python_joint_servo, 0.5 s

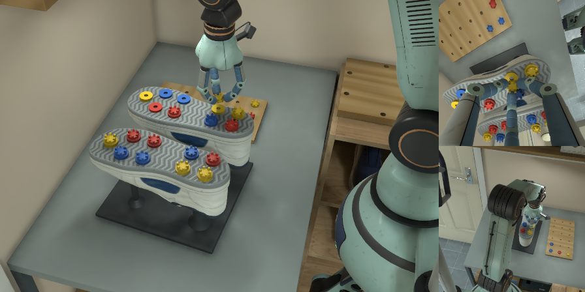R joints 13 9 116 1 49 -137, 392 -89 235, 0 -1 -100, -55 84 -1, 17, tips 0 -16 147, 15 9 146, -14 8 147. Torso joints 303. Base. Camera 144 714 895, 21 -69 -70, -95 -30 1
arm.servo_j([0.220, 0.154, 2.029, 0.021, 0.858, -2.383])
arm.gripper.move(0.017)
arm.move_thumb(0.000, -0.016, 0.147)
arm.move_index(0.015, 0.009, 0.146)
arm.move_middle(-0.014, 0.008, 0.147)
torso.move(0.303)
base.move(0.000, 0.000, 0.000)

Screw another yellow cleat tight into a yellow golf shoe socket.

arm.servo_j([0.221, 0.192, 2.049, 0.023, 0.800, -2.362])
arm.gripper.move(0.002)
arm.move_thumb(0.000, -0.010, 0.144)
arm.move_index(0.008, 0.005, 0.143)
arm.move_middle(-0.007, 0.003, 0.143)
